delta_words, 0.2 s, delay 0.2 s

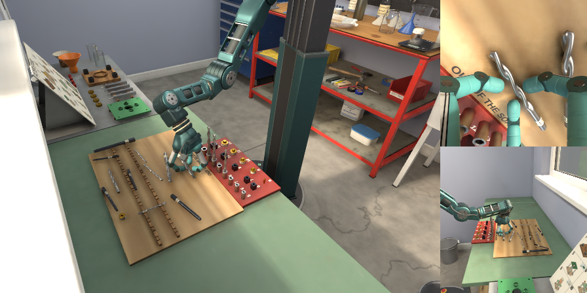R -97 648 740, 0 100 0, -86 0 50, 29, tips 0 -23 137, 19 11 137, -19 11 136. Base. Camera 657, 1 60 80, 100 -1 0

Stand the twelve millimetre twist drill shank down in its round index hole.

R right 0 close 12t500507500i494496500m505497500 B500500500
